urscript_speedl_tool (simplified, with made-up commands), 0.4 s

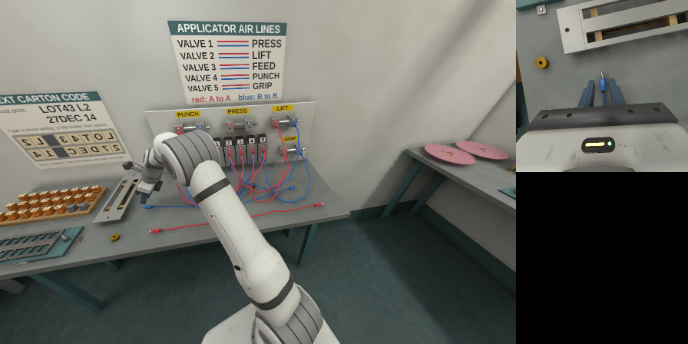R -489 541 527, -49 87 -6, -10 1 100, 26. Base. Head -29 37. Camera 601, 0 60 80, 100 0 0

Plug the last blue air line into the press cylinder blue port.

speedl(in_tool([-0.028, -0.002, 0.046, -0.01, 0.02, 0.02]), a=5)
rq_move(194)
set_base([0.000, 0.000, 0.000])
set_head([0.00, 0.00])
